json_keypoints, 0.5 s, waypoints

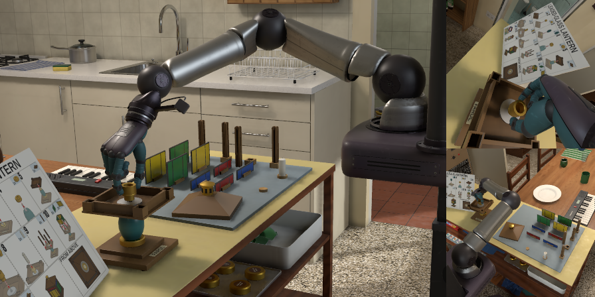R 542 378 1017, 1 1 -100, 16 99 1, 22, tips 15 21 124, 15 72 125, 6 44 71, -10 41 64, -21 38 57. Base. Camera -280 1506 1460, 45 -86 -26, -89 -46 -3
{"arm": {"points": [541.1, 377.1, 1136.5, 538.9, 357.1, 1016.4, 545.4, 398.4, 1016.7], "thumb": [14.9, 21.5, 124.1], "index": [14.7, 72.5, 125.1], "middle": [6.3, 44.0, 71.3], "ring": [-9.6, 40.6, 64.2], "little": [-21.3, 38.5, 57.2]}, "base": [0.0, 0.0, 0.000]}

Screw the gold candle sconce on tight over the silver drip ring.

{"arm": {"points": [545.4, 376.5, 1136.6, 559.7, 364.7, 1016.3, 527.1, 390.6, 1017.1], "thumb": [15.1, 21.6, 124.1], "index": [14.7, 71.5, 125.0], "middle": [6.4, 43.9, 74.2], "ring": [-9.6, 40.8, 65.0], "little": [-21.3, 38.5, 59.2]}, "base": [0.1, 0.0, -0.001]}
